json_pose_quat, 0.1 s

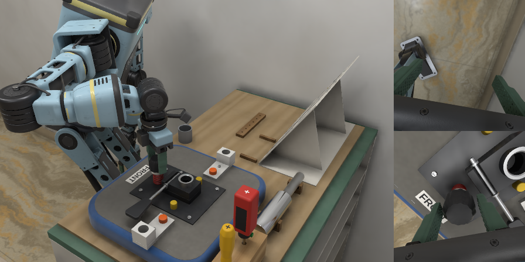R 275 -512 977, 0 0 -100, 58 -81 0, 54. L -24 279 341, -4 9 -100, 50 87 6, 110. Base. Camera 448 -1388 1648, -6 84 -54, 100 7 0
{"right": {"position": [0.275, -0.512, 0.977], "rotation": [0.000, -0.952, -0.306, -0.001], "gripper": 0.054}, "left": {"position": [-0.024, 0.279, 0.341], "rotation": [0.032, -0.257, -0.965, -0.038], "gripper": 0.110}, "base": [0.000, 0.000, 0.000]}

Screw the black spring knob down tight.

{"right": {"rotation": [0.001, -0.852, -0.524, -0.001]}, "left": {"position": [-0.024, 0.279, 0.340]}}
